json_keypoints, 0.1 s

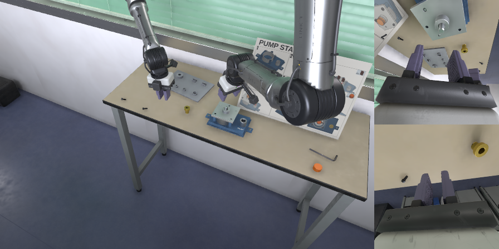R 54 -170 83, -3 11 -99, -36 92 11, 20. L -61 65 149, -17 -28 -94, 93 -36 -6, 46. Base. Camera 624 460 798, -51 -45 -73, -66 75 0
{"right": {"points": [58.6, -183.2, 201.8, 61.6, -188.8, 80.3, 47.2, -152.0, 84.8]}, "left": {"points": [-40.3, 98.9, 262.7, -29.8, 53.2, 147.3, -91.4, 77.4, 151.2]}, "base": [0.0, 0.0, 0.000]}

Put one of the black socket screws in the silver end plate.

{"right": {"points": [73.3, -199.2, 186.3, 70.6, -210.8, 65.2, 70.4, -171.1, 67.9]}, "left": {"points": [-40.3, 98.6, 262.7, -29.8, 53.0, 147.4, -91.3, 77.1, 151.2]}}
